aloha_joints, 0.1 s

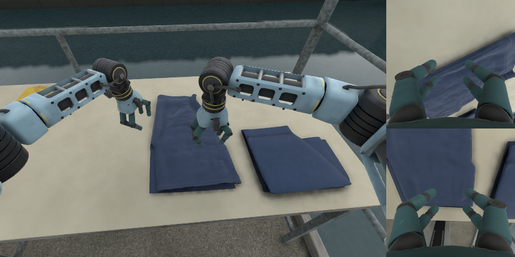R joints 86 32 -89 95 -94 90 -29, 481 -96 136, 0 0 -100, 4 -100 0, 50, tips 18 -33 131, 19 33 131, -19 32 131, -19 -32 131. L joints 80 24 -85 59 -96 75 5, 627 142 96, 14 -14 -98, 86 -48 19, 50, tips 18 33 131, 19 -33 131, -19 -33 132, -19 32 131. Torso joints 691. Base. Head -6 49. Camera 133 -8 589, 65 -7 -75, -10 -100 0
[1.400, 0.419, -1.480, 1.023, -1.676, 1.312, 0.083, 0.45, 0.018, 0.033, 0.131, 0.019, -0.033, 0.131, -0.019, -0.033, 0.132, -0.019, 0.032, 0.131, 1.500, 0.550, -1.549, 1.659, -1.633, 1.563, -0.500, 0.45, 0.018, -0.033, 0.131, 0.019, 0.033, 0.131, -0.019, 0.032, 0.131, -0.019, -0.032, 0.131, 0.691, 0.000, 0.000, 0.000, -0.100, 0.850]

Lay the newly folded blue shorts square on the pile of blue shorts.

[1.404, 0.398, -1.485, 1.023, -1.675, 1.341, 0.185, 0.45, 0.018, 0.033, 0.131, 0.019, -0.034, 0.131, -0.019, -0.033, 0.132, -0.019, 0.033, 0.131, 1.490, 0.538, -1.548, 1.597, -1.640, 1.557, -0.350, 0.45, 0.018, -0.034, 0.131, 0.019, 0.033, 0.131, -0.019, 0.033, 0.131, -0.019, -0.033, 0.131, 0.691, 0.000, 0.000, 0.000, -0.103, 0.850]
